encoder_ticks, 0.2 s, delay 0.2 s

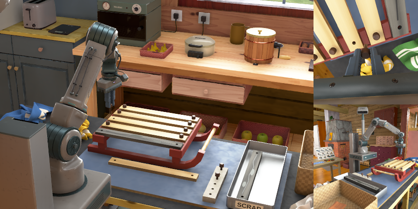R joints 11 39 28 90 -21 56 -52, 611 85 208, -1 1 -100, -97 24 1, 16. Torso joints 596. Base. Camera -1158 -787 1117, 85 32 -42, 35 -94 1
2170,2494,2371,3077,1813,2685,1453,16,596,0,0,2048

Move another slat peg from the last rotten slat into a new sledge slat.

2139,2553,2342,2994,1808,2699,1500,0,596,0,0,2048
